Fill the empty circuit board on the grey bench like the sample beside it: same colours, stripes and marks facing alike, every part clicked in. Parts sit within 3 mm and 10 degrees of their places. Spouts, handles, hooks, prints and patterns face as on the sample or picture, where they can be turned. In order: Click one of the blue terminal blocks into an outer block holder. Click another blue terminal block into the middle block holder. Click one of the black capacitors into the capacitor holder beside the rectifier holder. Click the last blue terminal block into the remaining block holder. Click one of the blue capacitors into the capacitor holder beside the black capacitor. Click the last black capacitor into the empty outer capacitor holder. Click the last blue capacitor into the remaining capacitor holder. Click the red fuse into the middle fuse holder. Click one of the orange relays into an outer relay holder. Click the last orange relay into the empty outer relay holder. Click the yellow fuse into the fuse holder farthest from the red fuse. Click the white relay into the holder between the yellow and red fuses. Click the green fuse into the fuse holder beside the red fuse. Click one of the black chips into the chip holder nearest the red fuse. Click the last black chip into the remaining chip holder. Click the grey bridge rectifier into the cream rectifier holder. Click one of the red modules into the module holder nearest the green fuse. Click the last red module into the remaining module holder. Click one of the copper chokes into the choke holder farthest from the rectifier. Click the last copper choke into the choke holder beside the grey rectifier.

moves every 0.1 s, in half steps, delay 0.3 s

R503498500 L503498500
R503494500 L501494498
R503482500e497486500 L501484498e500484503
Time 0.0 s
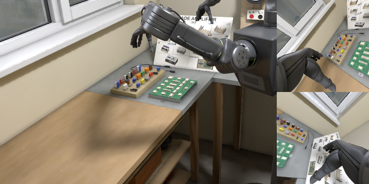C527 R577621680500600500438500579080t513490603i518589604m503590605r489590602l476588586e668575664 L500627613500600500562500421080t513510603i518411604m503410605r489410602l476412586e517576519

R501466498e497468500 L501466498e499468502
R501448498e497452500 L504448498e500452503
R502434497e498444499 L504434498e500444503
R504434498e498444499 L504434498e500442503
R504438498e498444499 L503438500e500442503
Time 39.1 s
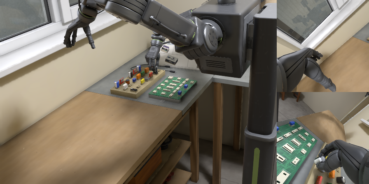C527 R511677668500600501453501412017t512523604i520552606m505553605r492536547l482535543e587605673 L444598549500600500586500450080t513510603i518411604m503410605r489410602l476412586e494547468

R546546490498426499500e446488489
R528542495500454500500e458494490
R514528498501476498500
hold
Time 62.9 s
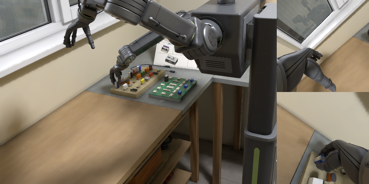C527 R458688656500600500431500572019t512522605i520554606m505554605r492534555l482533550e544613649 L444598549500600500586500450080t513510603i518411604m503410605r489410602l476412586e494547467

R503476500l501500498
R514458500500492500500r500500498l500500498
R536438501500474500500t500507498r500500498l500500498e543454554
R565436501500452500500r500500498l500500498e574446579
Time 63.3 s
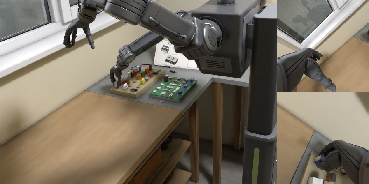C527 R459687656500600500431500572017t513524604i520554606m505555605r492534553l482533548e544613649 L444598549500600500586500450080t513510603i518411604m503410605r489410602l476412586e494547467

R591450503500434500500t500508498i500495498m500496498r500500498e597446588
R610468503498422499500t501509498i500494498r500500498l500501498
R618484502498414499500m500495498r500501498
R619492500497412500500t501510498i499495499l500501498
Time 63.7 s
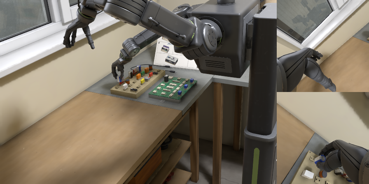C527 R464679656500600501420500561017t512524604i520554605m505555605r492534551l482533546e550607656 L443599549500600500586500450080t513510603i518411604m503410605r489410602l476412586e494547467

R620496499498410499500r500501499
R620498499498410499500t501510497r500501499l500501499e592446535
R621498502498410499500e587462526
R618500502497412500500e596488520
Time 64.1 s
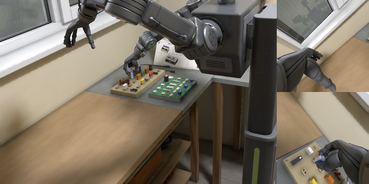C527 R482676656501600501402500519017t512524604i520553605m506554605r492534549l482534544e568600669 L444598549500600500586500450080t513510603i518411604m503410605r489410602l476412586e494547467

R618504502499412502500e597514514
R612516500498414503500r499501499
R605534500498418503500
R583546500496434502500
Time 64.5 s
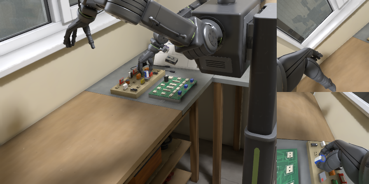C527 R501676656502600501404502471017t513525604i520554605m506554605r492535548l482535543e584595674 L444598549500600500586500450080t513510603i518411604m503410605r489410602l476412586e494547468

R554550499497456500500
R528542498497476500500
Rt501506499i499496499m499497499
R507512497500496500500
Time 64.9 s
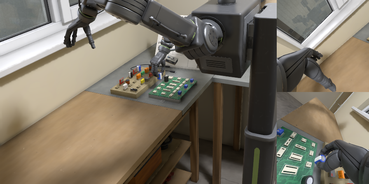C527 R516682656500600501424501435017t513525604i520554605m506554605r491536547l482535543e596600674 L444598549500600500586500450080t513510603i518411604m503410605r489410602l476412586e494547468

Rr500500501
hold
hold
hold
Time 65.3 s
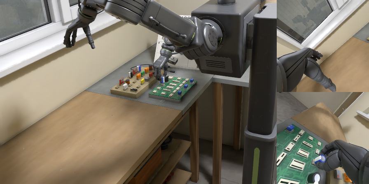C527 R518686656500600500429500430017t513524605i520554605m505554605r491536547l482535543e596603674 L444598549500600500586500450080t513510603i518411604m503410605r489410602l476412586e494547468

hold
Rt500508498
R500498497
hold
Rr500500499
Rt501508498
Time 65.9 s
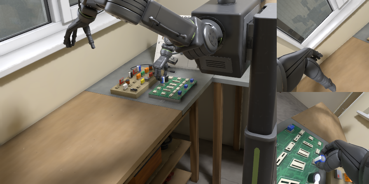C527 R518686656500600500429500430017t512524605i520554605m505554605r491536548l482535543e596603674 L444598549500600500586500450080t513510603i518411604m503410605r489410602l476412586e494547468

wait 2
R503502500501502498500
R504506501500504497500
R503510500
R503510500
R501510498
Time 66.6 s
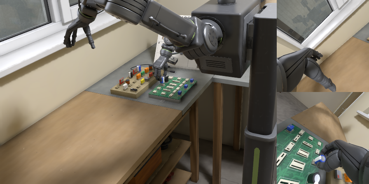C527 R518686656500600500429500430017t512524604i520554605m505554605r491536547l482535543e596603674 L444598549500600500586500450080t513510603i518411604m503410605r489410602l476412586e494547468

hold
R503506500
R503504500t501509498i499495499
Rt501510497i499494498m500496498
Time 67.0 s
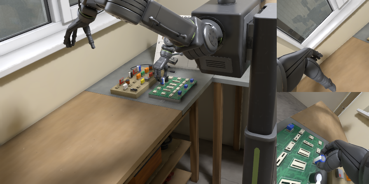C527 R518688656501600500428501431017t512524604i520554605m505554605r491536547l482535543e596604674 L444598549500600500586500450080t513510603i518411604m503410605r489410602l476412586e494547468

hold
Rm500496499
hold
Rt501513497i499494498m500495499
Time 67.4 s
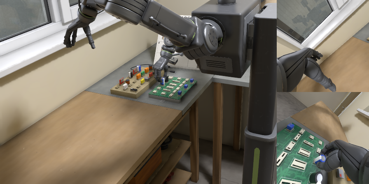C527 R518688656501600500428501431017t512525604i520553605m505554605r491536547l482535543e595604674 L444598549500600500586500450080t513510603i518411604m503410605r489410602l476412586e494547468

R503510500t502521492i499489496m500491496
R503520500t503527489i498486495m500488495
R503524500t503527488
R503528500m500488495
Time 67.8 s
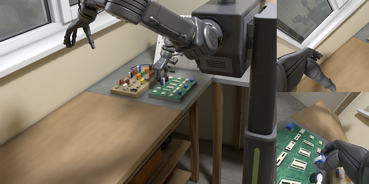C527 R518688656501600500428501431016t512525604i520553605m505554605r491536547l482535543e595604674 L444598549500600500586500450080t513510603i518411604m503410605r489410602l476412586e494547468

R503526500
Rt504527488
R503510500
R503500500e496492502
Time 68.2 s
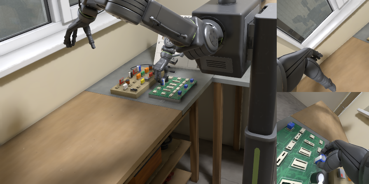C527 R519690656501600500427501431015t512526604i520553605m505554604r491536547l482535543e595606673 L444598549500600500586500450080t513510603i518411604m503410605r489410602l476412586e494547468

R503498500
hold
hold
hold
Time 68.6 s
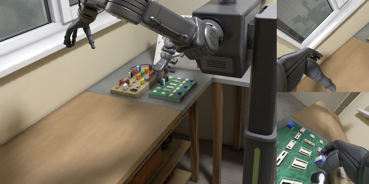C527 R518690656501600500427501431015t512525604i520552605m505553604r491536547l482535543e595606673 L444599549500600500586500450080t513510603i518411604m503410605r489410602l476412586e494547468

hold
hold
Rt502521492i498490496m500491496
R501500498t501507498i499496499m500497499
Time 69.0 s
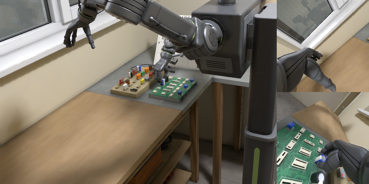C527 R519690656501600500428501431016t512525604i520553605m505554604r491536547l482535543e595605674 L444598549500600500586500450080t513510603i518411604m503410605r489410602l476412586e494547468

Rt500499500i500501500m500501500
Rt500499500i500501500
Rt500499500i500502500m500502500
Rt500499500i500502500m500503500
Rt500494500i500506500m500507500r500499501l500500501
Rt500493500i500507500r500499504l500500502
Rt500495500m500504500r500499503l501498504
Rm500501501r501498503l500499502
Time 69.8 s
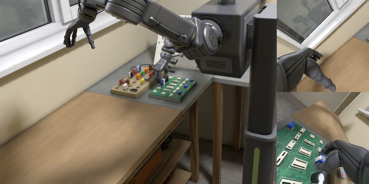C527 R518690656501600500428501431021t512522604i520555605m505557604r491536547l482535543e595604674 L444598549500600500586500450080t513510603i518411604m503410605r489410602l476412586e494547468

R503496500t500498501r500498503l501499504
R503486500
R499470502500502500500r500500502l501499503
R486450510500514500500l500500501
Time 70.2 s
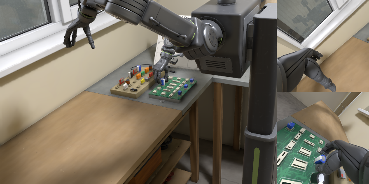C527 R518690656501600500428501431032t512517604i520562605m505562605r492534551l482534546e595604674 L444598549500600500586500450080t513510603i518411604m503410605r489410602l476412586e494547468

R468438521500528500500t500501500r500500501l500500501
R446448535500548500500r500500501l500500501
R426466546500564500500
R415484555502576501500r500501501e445474498
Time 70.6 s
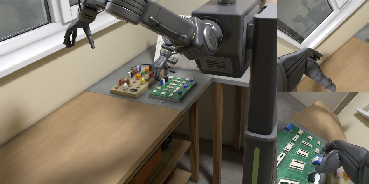C527 R517685657501600500425501434033t512516605i520562605m505562605r492533554l482533549e596603674 L444598549500600500586500450080t513510603i518411604m503410605r489410602l476412586e494547468

R409492561500580503500e426468495
R406494561500582503500e419470490
R406496561500582503500e415480485
R407498560503584502500e412494480
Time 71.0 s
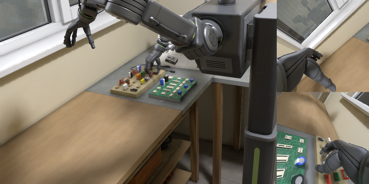C527 R506680665502600500407502463033t512516605i520562605m505562605r492533555l482533550e592599674 L444598549500600500586500450080t513510603i518411604m503410605r489410602l476412586e494547468

R406498561503582502500
R409496561503582502500
R414498557503578502500
R429498546503564502500
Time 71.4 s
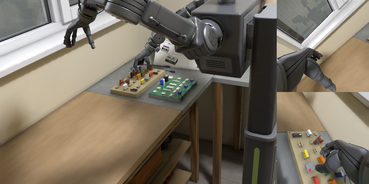C527 R492680674502600499400502507033t512516605i520562605m505562605r492534555l482533550e579595673 L444598549500600500586500450080t513510603i518411604m503410605r489410602l476412586e494547468

R449498535503548502500
R472498519
R487498508502514501500
hold
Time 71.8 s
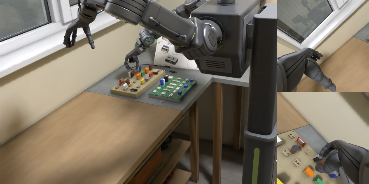C527 R478680683501600499410501545033t512516605i520562605m505562605r492534555l482533550e566598668 L444598549500600500586500450080t513510603i518411604m503410605r489410602l476412586e494547468

hold
R503500500
hold
hold
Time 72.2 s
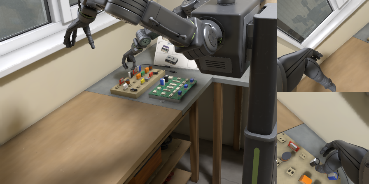C527 R476679685500600500415500552033t512516605i520562605m505562605r492534555l482533550e562600666 L444598549500600500586500450080t513510603i518411604m503410605r489410602l476412586e494547467

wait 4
R503510500
R503522500500498500500
R503534500
R503536500
R504534498e486518488
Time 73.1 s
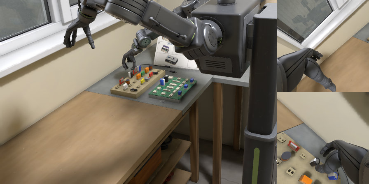C527 R476680685500600500415500552033t512516605i520562605m505562605r492534555l482533550e562600666 L444598549500600500586500450080t513510603i518411604m503410605r489410602l476412586e494547468

R504526498
R504516498
hold
hold
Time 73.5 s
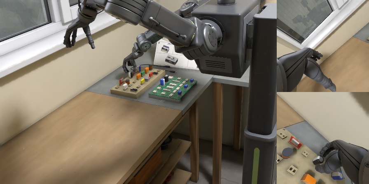C527 R476686685500600500414501552033t512516605i520562605m505562605r492534555l482533550e561604665 L444598549500600500586500450080t513510603i518411604m503410605r489410602l476412586e494547468

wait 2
Rt500506500i500496500m500495500
hold
Rt500506500i500496501m500495500
Rt500505500i500496501m500495500
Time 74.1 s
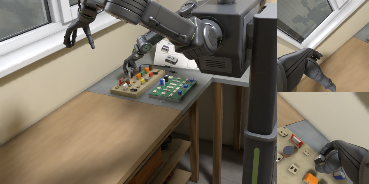C527 R476688685500600500414500552033t512516605i520562605m505562605r492534555l482533550e560604664 L444598549500600500586500450080t513510603i518411604m503410605r489410602l476412586e494547468

Rt500505500i500495500m500495500
Rt500502500i500493500m500497500
Rt500502499i500498499m500499499
Rt501507498i499497499m500497499l500500499
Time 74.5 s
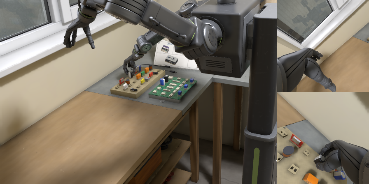C527 R476688685500600500414500552021t513523605i520557606m505556605r492534555l482533550e560604664 L444598549500600500586500450080t513510603i518411604m503410605r489410602l476412586e494547468

Rt501512496i499496498m500495498r500500497l500500498
Rt501510498i499496499m500496499l501500498
R501490498t501508498l501500498
R501478498i499495499r500500498l501500498
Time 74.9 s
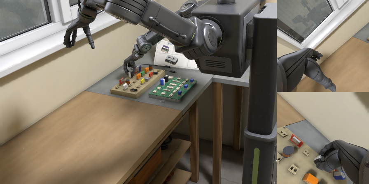C527 R476688685500600500414500552019t513523605i520555606m505554605r492534555l482533550e560604664 L444598549500600500586500450080t513510603i518411604m503410605r489410602l476412586e494547468

R508458489m500496498r500500498l500500498
R523438470
R540434443t500509498r500500498l500500498
R557448418r500500498
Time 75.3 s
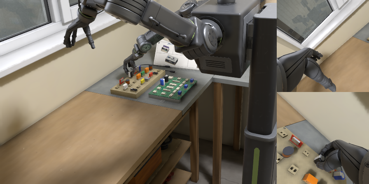C527 R476687685500600500414500552017t513525605i520555606m505554606r492534552l483533547e560604664 L444598549500600500586500450080t513510603i518411604m503410605r489410602l476412586e494547468

R570468400t500511497i499494498m500495498r500500498l500501498e559476527
R576484392r500501498e551486521
R576494387t501511497e543496515
R577498386498498499500l500501499e538504512
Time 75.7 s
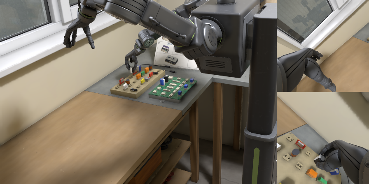C527 R480678678500600500414500552017t513524605i520555606m505554605r492534550l482533545e567598669 L444598549500600500586500450080t513510603i518411604m503410605r489410602l476412586e494547467

R577500386r499501499e529508508
R580504385e521512505
R577518390
R570540400
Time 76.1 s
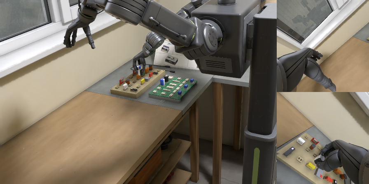C527 R492676661500600500414500552017t512525605i520555605m505554605r492534548l482534544e575596672 L444598549500600500586500450080t513510603i518411604m503410605r489410602l476412586e494547468

R555552421
R536554449
R518542474
hold
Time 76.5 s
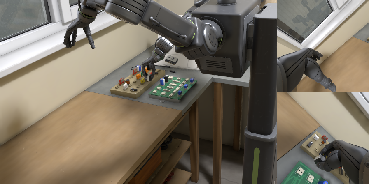C527 R503678644500600500414500551017t512525605i520555605m505554605r491535547l482535543e578600672 L444598549500600500586500450080t513510603i518411604m503410605r489410602l476412586e494547468

R505510496500498500500
hold
R503500500
hold
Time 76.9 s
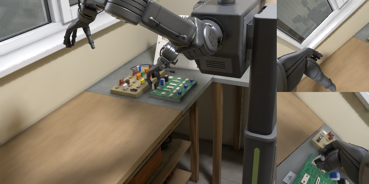C527 R507686637500600500414501551017t512525605i520555605m505554605r491535547l482535543e577605671 L444598549500600500586500450080t513510603i518411604m503410605r489410602l476412586e494547468

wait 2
R503504500498498499500
R503506500498496499500
R503510500
R503510500
R503510500
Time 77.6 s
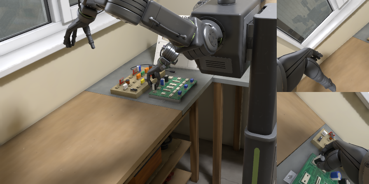C527 R507686637501600500414501550017t512525605i520555605m505554605r491535547l482535543e577606671 L444598549500600500586500450080t513510603i518411604m503410605r489410602l476412586e494547468

R503508500
hold
hold
hold
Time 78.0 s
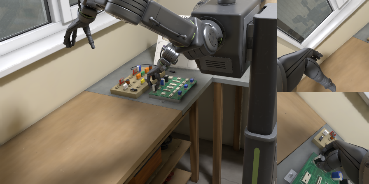C527 R508688637501600499413502549017t512525605i520555605m505554605r491535547l482535543e577606671 L444598549500600500586500450080t513510603i518411604m503410605r489410602l476412586e494547468

R503512500t503519494i499491498m500492498r500501500
R503520500t504528488i498486495m500488495e491506496
R503526500t504529487i498485495m500487495
R503528500
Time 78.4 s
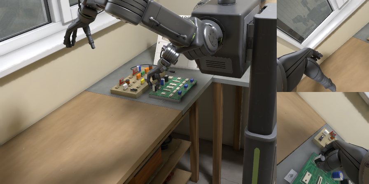C527 R508688637501600499413501549017t512525605i520555605m505554605r491535547l482535543e577606671 L444598549500600500586500450080t513510603i518411604m503410605r489410602l476412586e494547468

R503526500i497484495
Ri497485495m499487494r500500499
R503512500
R503502500
